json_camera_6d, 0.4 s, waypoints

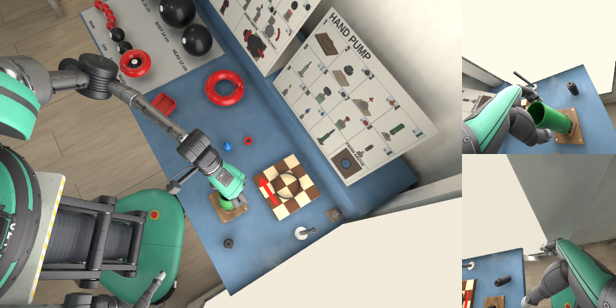R -164 355 745, 57 -27 77, 13 96 24, 96, tips 15 -12 123, 21 106 124, 4 106 125, -13 107 122, -28 104 102. L -12 112 844, -1 30 95, -80 -58 18, 56, tips 15 -11 124, 24 -82 126, 6 -82 125, -10 -40 62, -22 -40 57. Camera 1759, 0 -31 -95
{"right": {"position": [-0.164, 0.355, 0.745], "rotation": [0.809, 0.038, -0.586, 0.132, 0.961, 0.244], "gripper": 0.096, "thumb": [0.015, -0.012, 0.123], "index": [0.021, 0.106, 0.124], "middle": [0.004, 0.106, 0.125], "ring": [-0.013, 0.107, 0.122], "little": [-0.028, 0.104, 0.102]}, "left": {"position": [-0.012, 0.112, 0.844], "rotation": [-0.606, 0.757, -0.243, -0.795, -0.579, 0.179], "gripper": 0.056, "thumb": [0.015, -0.011, 0.124], "index": [0.024, -0.082, 0.126], "middle": [0.006, -0.082, 0.125], "ring": [-0.010, -0.040, 0.062], "little": [-0.022, -0.040, 0.057]}}

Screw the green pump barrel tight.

{"right": {"position": [-0.163, 0.355, 0.745], "rotation": [0.809, 0.038, -0.586, 0.132, 0.961, 0.244], "gripper": 0.096, "thumb": [0.015, -0.012, 0.123], "index": [0.021, 0.106, 0.124], "middle": [0.004, 0.106, 0.125], "ring": [-0.013, 0.107, 0.122], "little": [-0.028, 0.104, 0.102]}, "left": {"position": [-0.010, 0.112, 0.843], "rotation": [0.205, 0.933, -0.296, -0.979, 0.197, -0.057], "gripper": 0.057, "thumb": [0.015, -0.011, 0.124], "index": [0.024, -0.083, 0.126], "middle": [0.006, -0.083, 0.125], "ring": [-0.010, -0.040, 0.065], "little": [-0.022, -0.040, 0.058]}}
